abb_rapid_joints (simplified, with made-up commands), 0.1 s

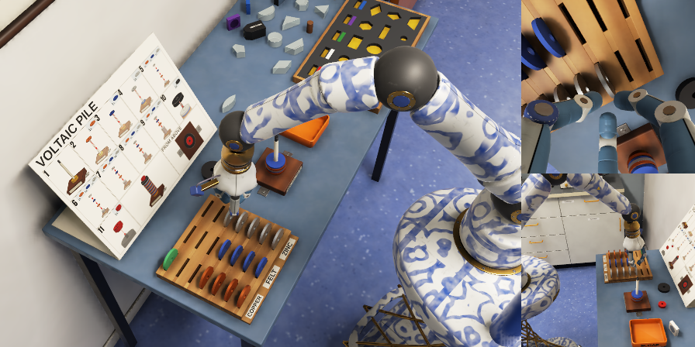R joints -34 42 -1 91 0 42 75, 510 292 82, 8 4 -100, 75 -66 3, 14, tips 0 -15 147, 13 7 147, -13 7 147. Torso joints 569. Base. Camera -32 725 1171, 42 -40 -82, -69 -72 0
MoveAbsJ [-33.6,42.1,-0.5,91.1,-0.2,41.6,74.6], v10, fine, tool0;
g_MoveTo 14.3;
Set_thumb [0.0,-15.2,146.5];
Set_index [13.4,7.4,146.8];
Set_middle [-13.0,7.3,146.5];
Set_torso [569.4];
Set_base [0.0,0.0,0.0];

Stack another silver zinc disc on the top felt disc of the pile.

MoveAbsJ [-34.0,47.4,-0.5,84.3,0.3,47.9,75.7], v300, fine, tool0;
g_MoveTo 14.4;
Set_thumb [0.0,-15.3,146.5];
Set_index [13.1,7.3,146.5];
Set_middle [-12.5,6.8,146.1];
